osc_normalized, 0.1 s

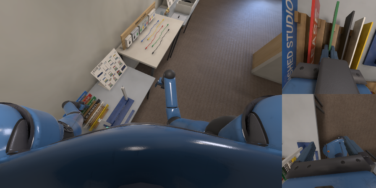R 502 -198 314, 14 2 -99, -35 -93 -7, 94. L 413 552 107, 27 -15 -95, -49 -87 0, 9. Base. Camera 91 -2 1049, 43 -1 -90, -3 -100 0

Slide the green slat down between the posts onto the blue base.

[0.000, 0.000, 0.000, 0.000, 0.000, 0.000, -1.00, 0.000, 0.000, 0.056, 0.000, 0.000, 0.000, 1.00, 0.000, 0.000, 0.000]
